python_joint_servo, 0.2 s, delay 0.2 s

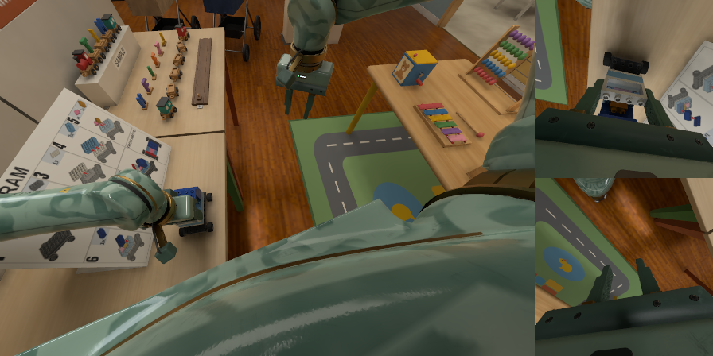R joints 126 47 -125 112 -100 86 -107, 439 -240 230, 0 0 -100, 66 75 0, 39. L joints 82 39 -102 136 90 -101 120, 318 124 102, 15 -2 -99, 21 98 1, 63. Torso joints 358. Base. Camera 118 -25 556, 44 -18 -88, -38 -93 0
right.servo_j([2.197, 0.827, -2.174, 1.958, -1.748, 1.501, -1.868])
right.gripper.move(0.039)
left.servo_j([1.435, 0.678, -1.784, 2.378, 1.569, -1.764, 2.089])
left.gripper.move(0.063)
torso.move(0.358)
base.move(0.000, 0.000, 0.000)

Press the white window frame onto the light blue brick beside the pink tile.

right.servo_j([2.199, 0.826, -2.173, 1.957, -1.747, 1.503, -1.871])
left.servo_j([1.433, 0.675, -1.788, 2.372, 1.571, -1.761, 2.086])
left.gripper.move(0.053)
